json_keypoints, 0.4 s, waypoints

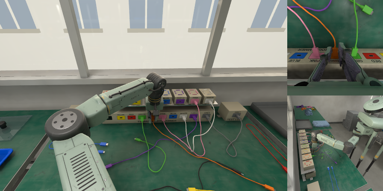R 792 108 63, 16 4 -99, -28 96 0, 19. Base. Camera 243 22 567, 82 21 -54, 25 -97 0
{"arm": {"points": [773.2, 102.7, 181.6, 797.3, 88.8, 63.2, 786.3, 126.7, 63.1]}, "base": [0.0, 0.0, 0.000]}

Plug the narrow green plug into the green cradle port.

{"arm": {"points": [771.8, 101.6, 185.4, 796.3, 85.2, 66.8, 783.7, 129.6, 67.1]}, "base": [-0.1, 0.0, 0.000]}
